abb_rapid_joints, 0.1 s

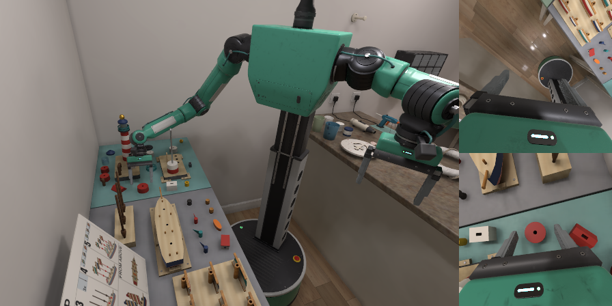R joints -6 37 5 78 71 -64 -74, 476 -484 50, 34 42 -84, 78 -62 1, 78. L joints 45 78 -37 122 87 -102 40, 443 421 451, 0 0 -100, 0 -100 0, 110. Torso joints 904. Base. Camera 1039 357 782, -73 -47 -50, -57 82 7
T_ROB_R: MoveAbsJ [-6.3,36.8,4.7,77.9,70.6,-64.0,-74.0], vmax, fine, tool0;
T_ROB_R: g_MoveTo 78.4;
T_ROB_L: MoveAbsJ [44.9,77.7,-37.1,122.2,87.2,-101.7,40.0], vmax, fine, tool0;
T_ROB_L: g_MoveTo 110.0;
Set_torso [903.9];
Set_base [0.0,0.0,0.0];

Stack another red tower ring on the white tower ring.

T_ROB_R: MoveAbsJ [-5.6,35.7,4.2,76.0,70.8,-63.0,-75.7], vmax, fine, tool0;
T_ROB_R: g_MoveTo 68.0;
